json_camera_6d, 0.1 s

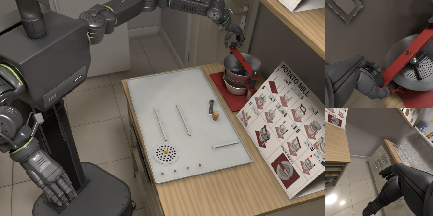R -256 190 793, -1 71 70, 84 39 -38, 81, tips 13 -10 103, 18 89 104, 3 90 105, -11 90 102, -24 88 86. L 318 -284 1460, 0 71 70, -99 10 -10, 42, tips 13 -12 105, 18 -66 105, 3 -67 105, -11 -67 102, -23 -68 92. Base. Camera 1012, 0 -71 -70
{"right": {"position": [-0.256, 0.190, 0.793], "rotation": [0.544, -0.586, 0.600, 0.839, 0.387, -0.382], "gripper": 0.081, "thumb": [0.013, -0.010, 0.103], "index": [0.018, 0.089, 0.104], "middle": [0.003, 0.090, 0.105], "ring": [-0.011, 0.090, 0.102], "little": [-0.024, 0.088, 0.086]}, "left": {"position": [0.318, -0.284, 1.460], "rotation": [0.140, 0.695, -0.705, -0.990, 0.096, -0.103], "gripper": 0.042, "thumb": [0.013, -0.012, 0.105], "index": [0.018, -0.066, 0.105], "middle": [0.003, -0.067, 0.105], "ring": [-0.011, -0.067, 0.102], "little": [-0.023, -0.068, 0.092]}, "base": [0.000, 0.000, 0.000]}

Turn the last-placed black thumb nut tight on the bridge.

{"right": {"position": [-0.256, 0.190, 0.793], "rotation": [0.544, -0.588, 0.599, 0.839, 0.387, -0.382], "gripper": 0.081, "thumb": [0.013, -0.010, 0.103], "index": [0.018, 0.089, 0.104], "middle": [0.003, 0.090, 0.105], "ring": [-0.011, 0.090, 0.102], "little": [-0.024, 0.088, 0.086]}, "left": {"position": [0.316, -0.267, 1.443], "rotation": [0.232, 0.683, -0.693, -0.973, 0.159, -0.168], "gripper": 0.042, "thumb": [0.013, -0.012, 0.105], "index": [0.018, -0.066, 0.105], "middle": [0.004, -0.067, 0.105], "ring": [-0.011, -0.067, 0.102], "little": [-0.023, -0.068, 0.092]}, "base": [0.000, 0.000, 0.000]}
